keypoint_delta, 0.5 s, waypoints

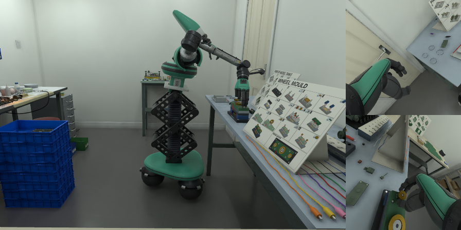R 397 261 1232, 1 100 0, -24 1 -97, 22, tips 14 27 125, 24 64 126, 6 65 125, -10 43 56, -22 42 51. L 383 39 2194, 1 100 0, -97 1 25, 36, tips 15 -21 124, 24 -72 125, 6 -73 126, -10 -40 66, -21 -39 60. Base. Camera 1164, 0 26 97, 100 -2 0

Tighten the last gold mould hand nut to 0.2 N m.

R501501500473499511524499489t500495500i500508500m500507500r500497504l501498504 L500500500505500499496500501t500500500i500500500m500501500r500500499l500500500 B500500500
